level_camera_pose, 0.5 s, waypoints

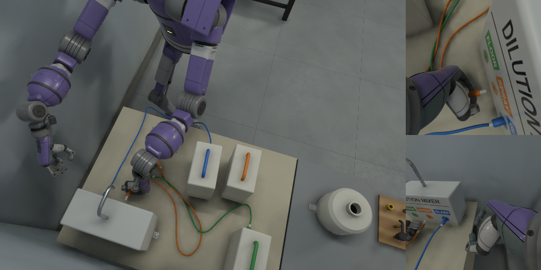R -431 938 290, 56 82 -13, -37 10 -92, 12, tips 18 28 106, 18 66 107, 7 43 74, -10 40 66. L -233 1018 212, -79 60 -16, -61 -78 11, 2, tips 18 -34 106, 19 -58 108, 6 -45 63, -10 -43 56. Base. Camera 1840, 5 91 41, 100 -5 0
R392735322556582487463510408012t500500500i500500500m500500500r500500500 L442755303421560484439422511002t500500500i500500500m500500500r500500500 B500500500

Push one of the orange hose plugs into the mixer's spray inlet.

R392735322557581486463510408012i500499500 L441755301422562491438422508000t502479487i503520487r500501500
